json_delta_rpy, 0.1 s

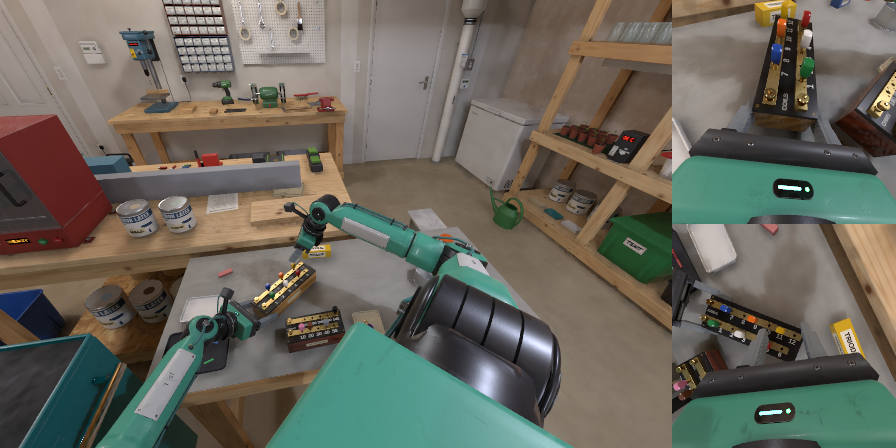R 571 -515 132, 44 23 -87, 47 -88 1, 49. L 561 -347 27, -3 -86 -50, -100 4 -1, 75. Camera 105 -76 726, 45 -66 -61, -82 -57 0

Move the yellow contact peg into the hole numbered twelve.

{"right": {"position": {"x": 0.5, "y": 2.4, "z": 0.2}, "rotation": {"roll": -0.2, "pitch": 0.2, "yaw": -4.0}, "grip": 0.34}, "left": {"grip": 0.50}}
